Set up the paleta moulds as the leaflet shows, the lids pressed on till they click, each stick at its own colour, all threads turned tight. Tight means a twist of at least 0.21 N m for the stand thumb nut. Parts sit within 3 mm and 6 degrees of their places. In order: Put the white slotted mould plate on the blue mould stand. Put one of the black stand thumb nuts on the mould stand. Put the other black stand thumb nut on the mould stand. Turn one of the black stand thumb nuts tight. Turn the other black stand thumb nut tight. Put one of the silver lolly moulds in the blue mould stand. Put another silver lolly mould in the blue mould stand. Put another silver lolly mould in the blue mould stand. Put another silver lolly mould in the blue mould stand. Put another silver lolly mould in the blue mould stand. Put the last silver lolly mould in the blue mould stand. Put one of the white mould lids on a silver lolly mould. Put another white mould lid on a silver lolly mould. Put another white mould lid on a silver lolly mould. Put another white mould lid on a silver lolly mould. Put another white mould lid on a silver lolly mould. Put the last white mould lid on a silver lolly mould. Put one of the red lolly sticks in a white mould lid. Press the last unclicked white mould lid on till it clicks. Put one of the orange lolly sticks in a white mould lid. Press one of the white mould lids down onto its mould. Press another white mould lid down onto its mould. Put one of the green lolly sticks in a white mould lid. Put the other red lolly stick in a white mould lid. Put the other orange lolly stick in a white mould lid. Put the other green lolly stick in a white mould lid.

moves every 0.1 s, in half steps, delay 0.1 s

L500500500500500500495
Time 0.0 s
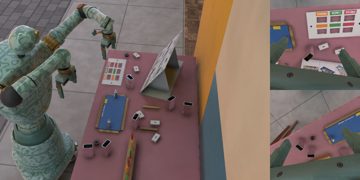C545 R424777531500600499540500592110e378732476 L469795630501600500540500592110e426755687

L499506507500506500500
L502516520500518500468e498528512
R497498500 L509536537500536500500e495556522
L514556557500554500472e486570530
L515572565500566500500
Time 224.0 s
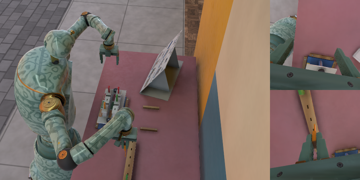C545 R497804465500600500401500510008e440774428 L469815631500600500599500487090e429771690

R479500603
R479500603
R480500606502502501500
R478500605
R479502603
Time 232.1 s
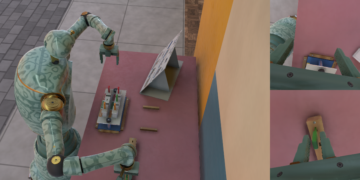C545 R499834437500600500401500512020e428780423 L469815631500600500599500487090e429771690

hold
R501500498
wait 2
R500484500
R500468500
R500446500
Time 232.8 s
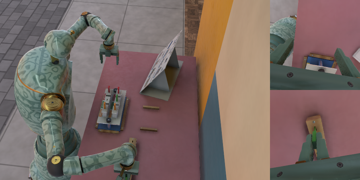C545 R499832438499600500401499511008e429780423 L469815631500600500599500487090e429771690

R500428503500496497500
R497414513498472499500
R491414531500446500500
R483432560500436500500
R479454585499434502500
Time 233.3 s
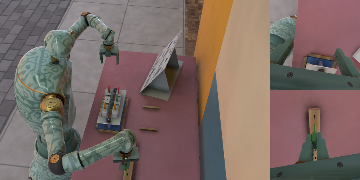C545 R498811442501600500401501484008e430777424 L469815631500600500599500487090e429771690

R476472598499432502500
R473482601502432501500e527488508
R472484603502432501500e531486512
R473484601502434501500
R474484604502432501500
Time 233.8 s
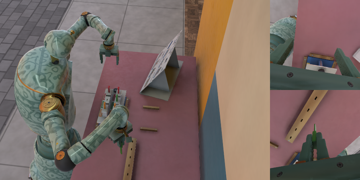C545 R491805469501600499430500428008e437774426 L469815631500600500599500487090e429771690

R475484603502432501500
R473484601502434501500
R472486603502434501500
R472486603502432501500
R473484601502432501500
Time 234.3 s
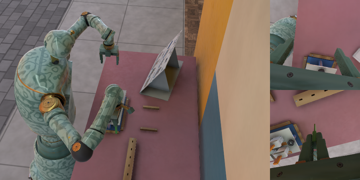C545 R484801498500600499487499401008e453770435 L469815631500600501599500487090e429771690

R472484603502432501500
R474484604502432501500
R474484604502434501500
R472484603503434500500
R472484603503432500500
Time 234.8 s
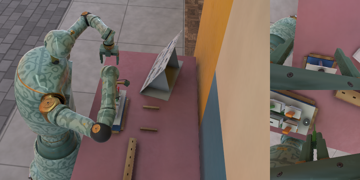C545 R477796526500600499549499413008e472764455 L469815631500600501599500487090e429771690

R475484603502432501500
R474488604502432501500
R473496599502434501500
R477522584503436500500
R482548565504440501500
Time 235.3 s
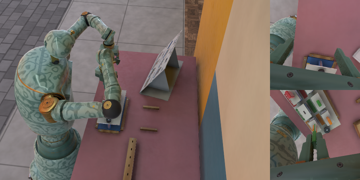C545 R471794553501600499591499459008e481757482 L469815631500600500599500487090e429771690

R490550538503456502500
R496536515502474501500
R498518503500488500500
R497506500
hold
